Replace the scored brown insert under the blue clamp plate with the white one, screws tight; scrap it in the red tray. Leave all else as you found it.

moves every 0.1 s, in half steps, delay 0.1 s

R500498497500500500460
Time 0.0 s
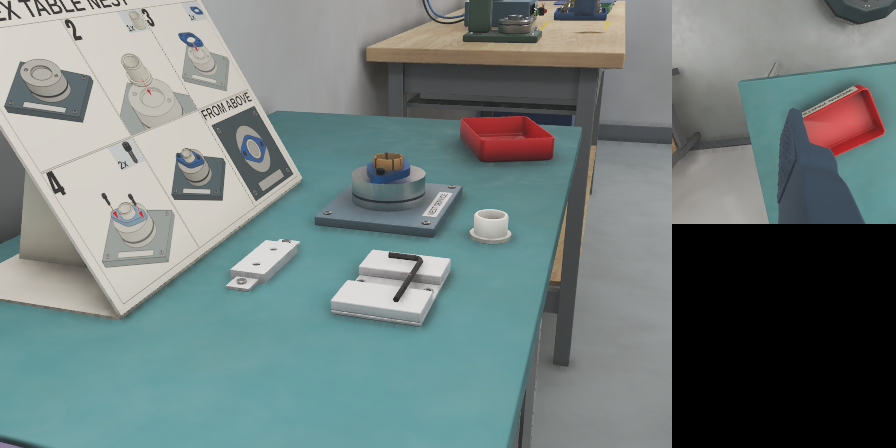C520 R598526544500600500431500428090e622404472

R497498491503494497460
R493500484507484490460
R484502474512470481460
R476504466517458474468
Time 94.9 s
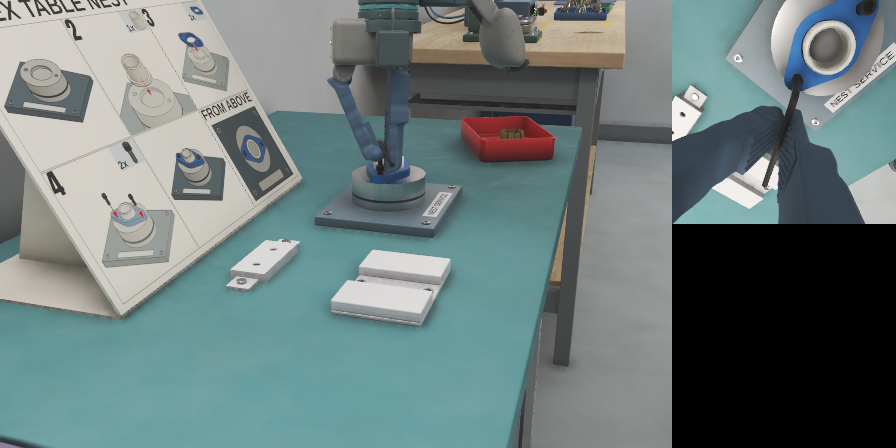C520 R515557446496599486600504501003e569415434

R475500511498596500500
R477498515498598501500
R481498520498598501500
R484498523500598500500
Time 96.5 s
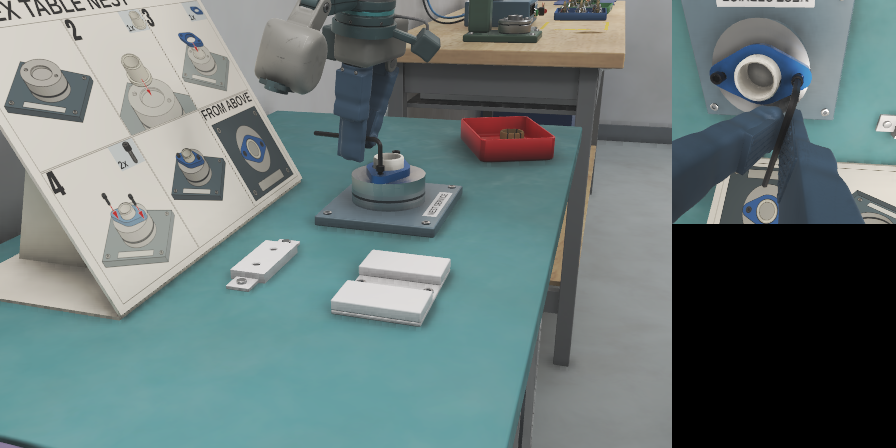C520 R507557460490599511443504418003e567417433

R504502495499492498500
hold
hold
R503496501
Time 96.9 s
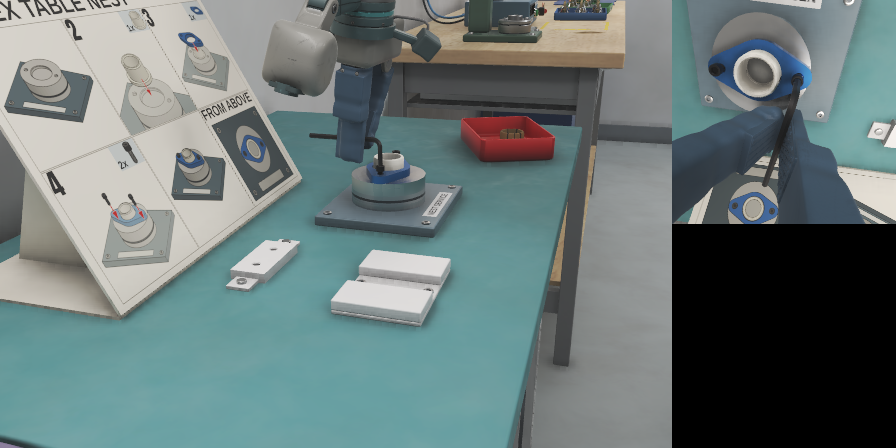C520 R506557460490599511449504414003e567417433

hold
hold
hold
R502498499500500500510
R502498499500500500509
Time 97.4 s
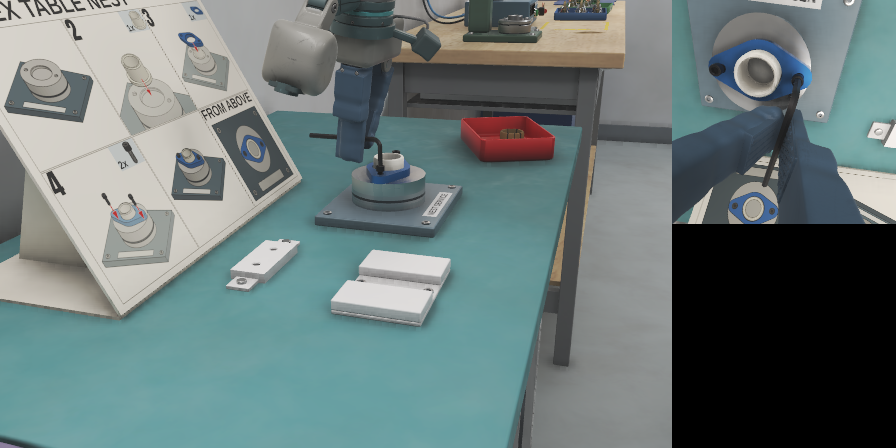C520 R506557460490599511449504414003e567417433

hold
hold
R504496500
R501486495501500486500
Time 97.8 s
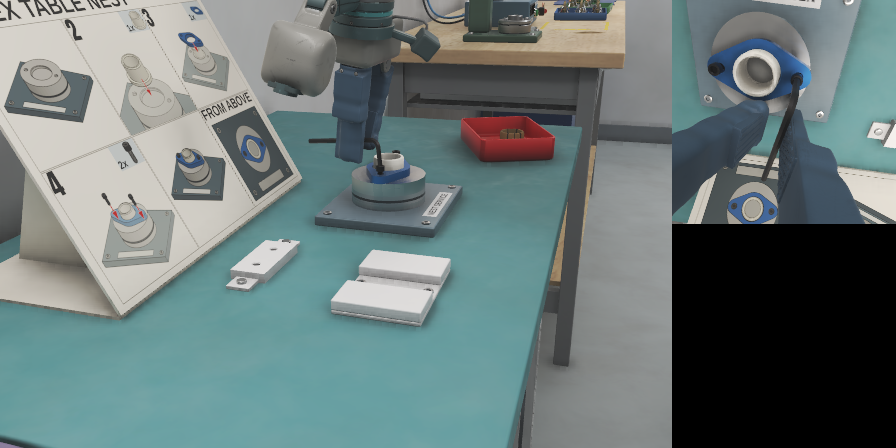C520 R506557459490599511449504414015e567417433

R501474490503502468485
R494474490503502469500
R492484493
R495496503
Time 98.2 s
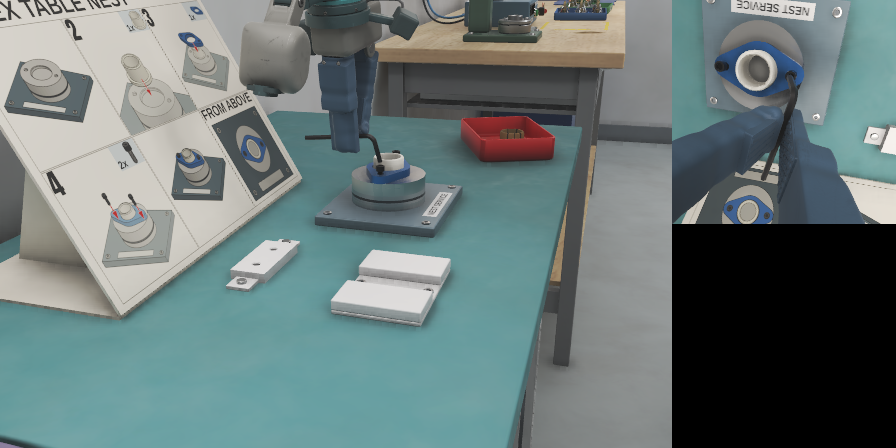C520 R505554458507599512450514414003e564420430

R501502511500498500500
R507506517500494500500
R508506518500492500500
R513502520500490500500
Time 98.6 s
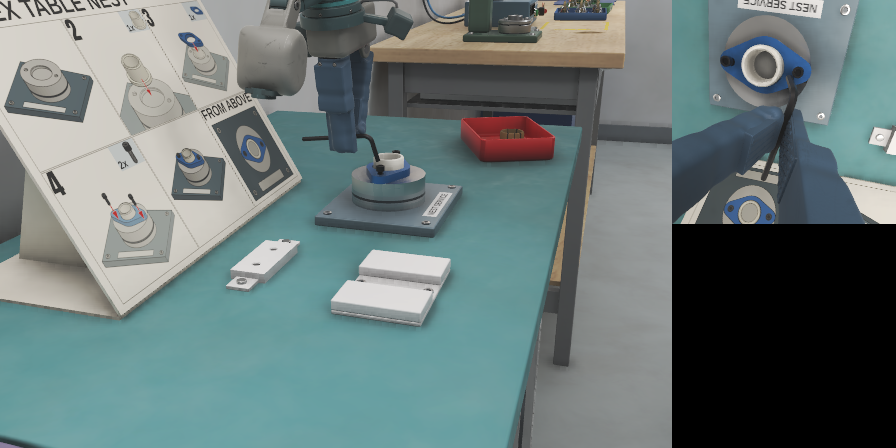C520 R505555460507599512452514413003e563421431

R518498522500488500500
R530496528501484502500
R546498531500480500500
R565498519500476500500
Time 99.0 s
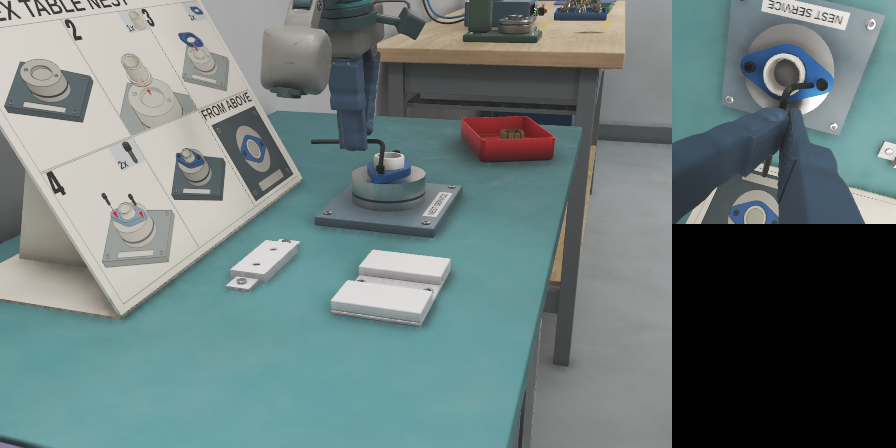C520 R509555465506599513461514409000e565420434

R578498497500474500500
R575496459500474500500
R549496454500482500500
hold
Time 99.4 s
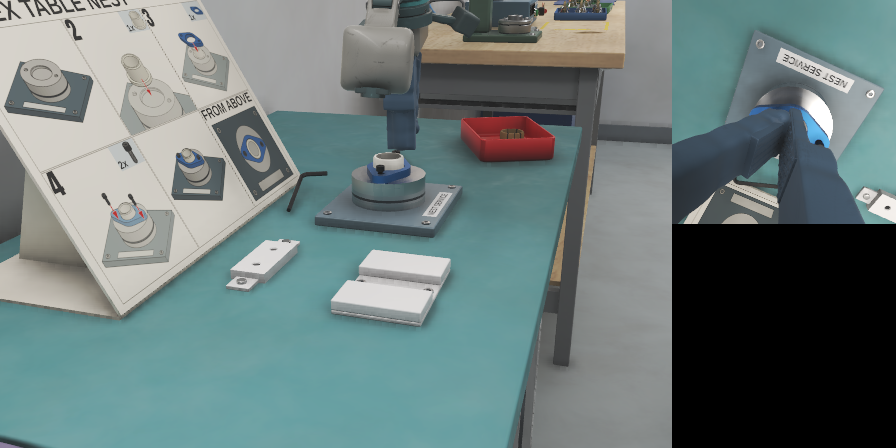C520 R523555462503599513477513404000e571413434

R503500495500498498500
hold
R502498500500500500500
R504496499
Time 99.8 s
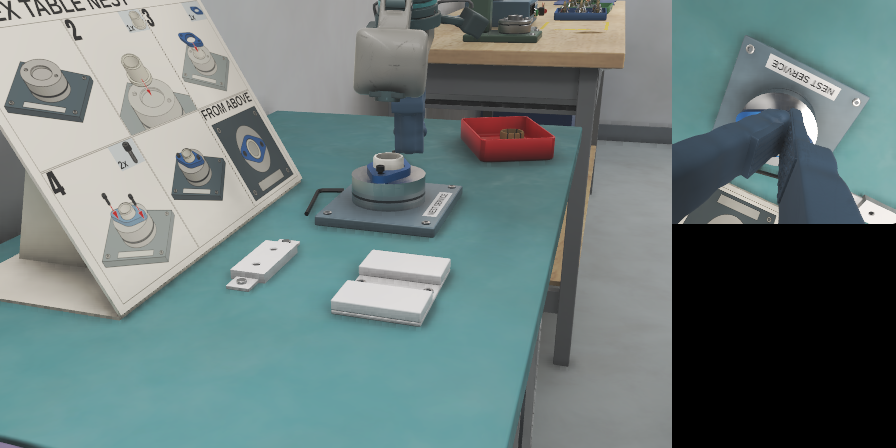C520 R523555460504599513479514403000e571412432

hold
hold
R502486500500500500540
R500474500500496500540
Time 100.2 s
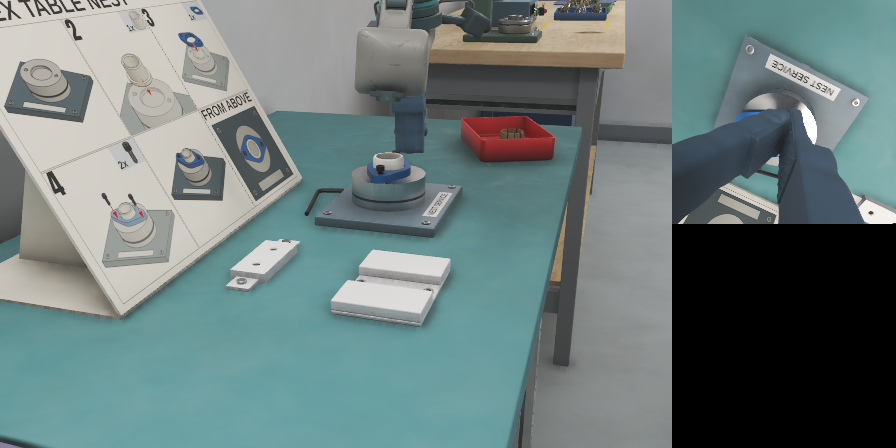C520 R524555460503599513479514403000e571412432

R494464501498486500540
R488464502496476499538
R474468504494460499500
R466474504492446497500
